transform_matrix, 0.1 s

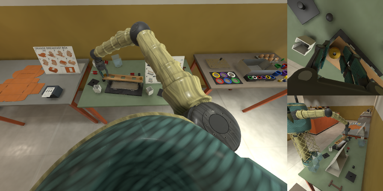R 935 -115 915, 0 1 -100, -22 -98 -1, 38. Base. Head -34 57. Camera 108 -40 1636, 45 -30 -84, -56 -83 0
matrix: 0.975 -0.221 0.004 0.935 -0.221 -0.975 0.006 -0.115 0.002 -0.007 -1.000 0.915; gripper: 0.038
base: 0.000 0.000 0.000
head: -0.599 0.999

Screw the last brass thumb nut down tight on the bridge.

matrix: 0.979 0.203 0.008 0.934 0.203 -0.979 0.004 -0.113 0.009 -0.003 -1.000 0.915; gripper: 0.022
head: -0.597 0.999
